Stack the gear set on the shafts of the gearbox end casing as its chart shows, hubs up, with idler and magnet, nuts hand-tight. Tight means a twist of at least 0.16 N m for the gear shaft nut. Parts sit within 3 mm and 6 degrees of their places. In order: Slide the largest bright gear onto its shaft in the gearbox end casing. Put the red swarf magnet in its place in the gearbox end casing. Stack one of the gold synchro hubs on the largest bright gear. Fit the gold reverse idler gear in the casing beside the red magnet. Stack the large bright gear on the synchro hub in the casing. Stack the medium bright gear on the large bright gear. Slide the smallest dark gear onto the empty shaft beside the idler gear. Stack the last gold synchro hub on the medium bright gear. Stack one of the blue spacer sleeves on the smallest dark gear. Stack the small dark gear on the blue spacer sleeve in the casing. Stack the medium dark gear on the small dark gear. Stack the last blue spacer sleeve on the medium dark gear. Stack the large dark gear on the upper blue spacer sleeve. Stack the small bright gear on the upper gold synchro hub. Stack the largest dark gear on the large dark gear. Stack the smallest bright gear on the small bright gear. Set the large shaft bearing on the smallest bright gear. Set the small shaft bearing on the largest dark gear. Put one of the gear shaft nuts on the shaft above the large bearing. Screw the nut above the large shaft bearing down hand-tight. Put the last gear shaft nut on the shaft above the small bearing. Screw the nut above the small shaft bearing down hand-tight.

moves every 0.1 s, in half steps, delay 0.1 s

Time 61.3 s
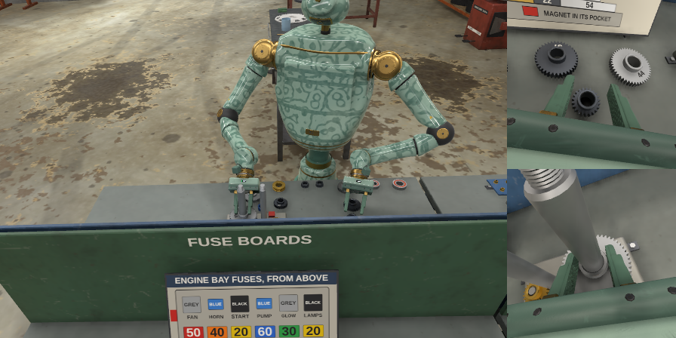C536 R475729490491557418401499511058e461689603 L581739497475557422405500531048e661679536

hold
R501494514
R504484537
R516478552
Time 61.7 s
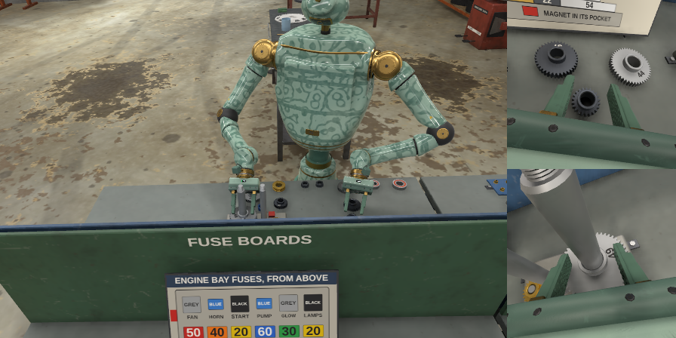C536 R475728491491557419401500511060e460689604 L581739497475557422405500531048e661679536

R542484556500496500500
R569496542500490500500
R593510522500486500500e534526510
R604518505500486500500
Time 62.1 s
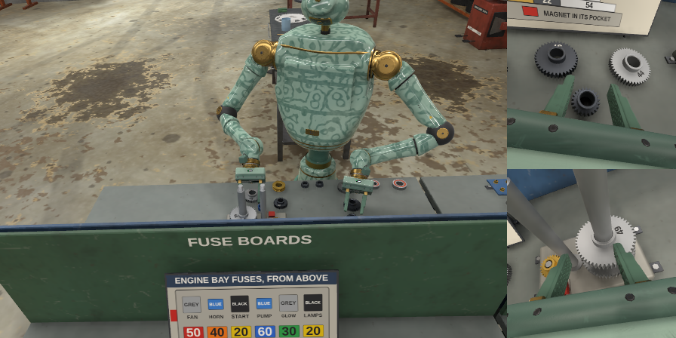C536 R487726503495557418400500506060e462693613 L581739497475557422405500531048e661679536

R608520498500486500500
R606520491500484500500
R608520482500484500500
R604520474498484499500
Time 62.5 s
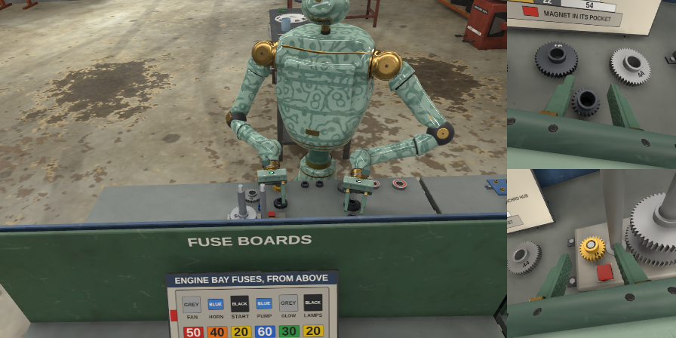C536 R508730502503557418400500496060e470697609 L581739497475557422405500531048e661679536

R602518464498484499500e559508453
R597516458500484500500e560502446
R596516455500484500500e559494437
R591516453500484500500e556488438
